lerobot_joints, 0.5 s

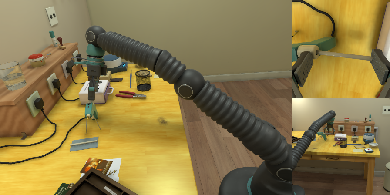R joints -15 48 25 17 100 -26, 738 246 87, 3 30 -95, 71 -68 -19, 90. Torso joints 155. Camera 95 628 489, 58 -63 -52, -77 -63 -8
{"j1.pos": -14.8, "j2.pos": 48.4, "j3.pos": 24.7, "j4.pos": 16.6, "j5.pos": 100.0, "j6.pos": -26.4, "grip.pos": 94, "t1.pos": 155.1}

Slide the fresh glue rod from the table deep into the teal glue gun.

{"j1.pos": -16.1, "j2.pos": 45.6, "j3.pos": 30.9, "j4.pos": 12.4, "j5.pos": 94.9, "j6.pos": -27.3, "grip.pos": 82, "t1.pos": 154.2}
